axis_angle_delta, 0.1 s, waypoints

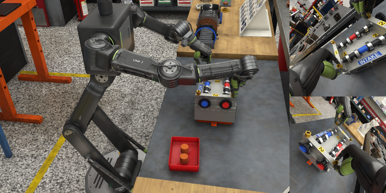R 600 -107 167, 0 1 -100, -25 97 1, 2, tips 14 34 123, 17 60 125, 7 43 68, -10 40 60, -21 40 54. L 448 108 166, 0 0 -100, -100 -7 0, 3, tips 15 -34 123, 16 -60 125, 7 -44 67, -10 -40 59, -21 -40 54. Base. Camera 559 -1371 1026, -23 79 -57, 97 22 -7

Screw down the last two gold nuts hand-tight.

right position: -0.2 0.0 0.0; rotation: -0.58 0.66 0.48 0.1; gripper: 0.0; thumb: 0.3 0.8 -0.2; index: 0.0 -1.0 -0.3; middle: 0.0 0.0 -0.4; ring: 0.0 0.0 -0.1; little: 0.0 0.1 -0.3
left position: 0.0 0.1 -0.1; rotation: 0.14 0.97 -0.18 0.1; gripper: 0.0; thumb: 0.1 -0.7 -0.2; index: 0.2 1.0 -0.3; middle: 0.0 0.0 -0.4; ring: 0.0 -0.1 -0.2; little: 0.0 -0.1 -0.3
base: 0.0 0.0 0.0
